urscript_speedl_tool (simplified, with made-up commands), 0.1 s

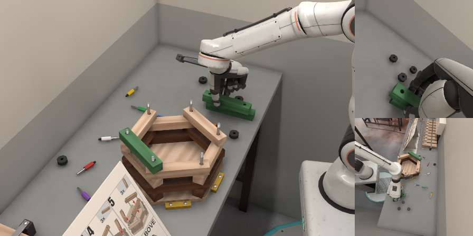R 144 918 1165, 0 100 0, 44 0 90, 24, tips 22 43 176, 33 89 178, 9 88 178, -14 57 90, -30 56 81. Base. Camera 969, 0 65 76, 100 0 0

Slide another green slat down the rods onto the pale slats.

speedl(in_tool([0.008, -0.021, -0.125, 0.00, -0.01, -0.09]), a=5)
rq_move(239)
set_thumb([0.000, 0.000, 0.000])
set_index([-0.001, -0.013, 0.007])
set_middle([0.000, 0.000, 0.000])
set_ring([0.000, -0.001, -0.016])
set_little([0.001, 0.000, -0.018])
set_base([0.000, 0.000, 0.00])
